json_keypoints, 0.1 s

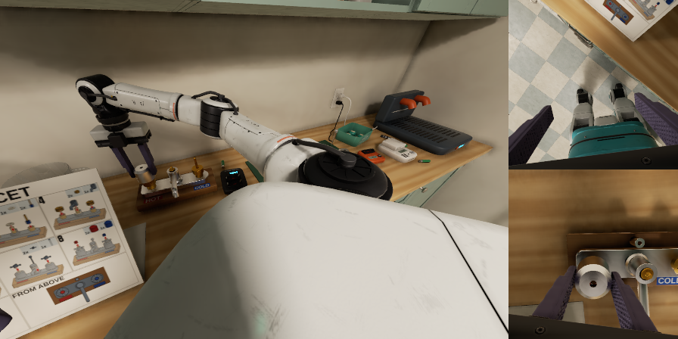R 593 -377 125, 0 0 -100, -86 -51 0, 53. L 304 29 324, 0 0 -100, 0 -100 0, 128. Base. Head -71 39. Camera 97 -81 495, 25 -73 -63, -95 -32 0
{"right": {"points": [593.1, -377.3, 244.7, 624.1, -358.6, 124.6, 561.3, -396.1, 124.8]}, "left": {"points": [303.7, 28.8, 444.3, 303.9, -45.4, 324.4, 303.7, 102.6, 324.2]}, "base": [0.0, 0.0, 0.000], "head": [-1.246, 0.688]}

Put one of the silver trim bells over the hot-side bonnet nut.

{"right": {"points": [593.0, -377.4, 238.1, 619.8, -361.2, 118.1, 565.7, -393.7, 118.2]}, "base": [0.1, 0.0, 0.000]}
